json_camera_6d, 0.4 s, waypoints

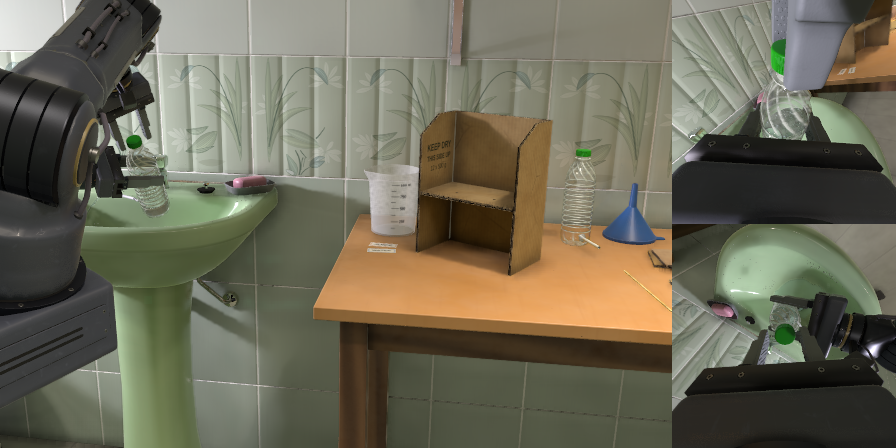R -395 -168 1425, 6 68 73, -81 46 -36, 44. L -374 -109 1499, 87 -5 50, 40 66 -63, 52. Camera 1191, 1 -96 -28
{"right": {"position": [-0.395, -0.168, 1.425], "rotation": [0.581, 0.567, -0.584, -0.812, 0.459, -0.362], "gripper": 0.044}, "left": {"position": [-0.374, -0.109, 1.499], "rotation": [0.299, -0.750, -0.591, 0.402, 0.660, -0.635], "gripper": 0.052}}

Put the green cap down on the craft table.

{"right": {"position": [-0.395, -0.168, 1.425], "rotation": [0.584, 0.570, -0.578, -0.809, 0.460, -0.364], "gripper": 0.030}, "left": {"position": [-0.374, -0.109, 1.499], "rotation": [0.299, -0.747, -0.594, 0.401, 0.663, -0.632], "gripper": 0.049}}
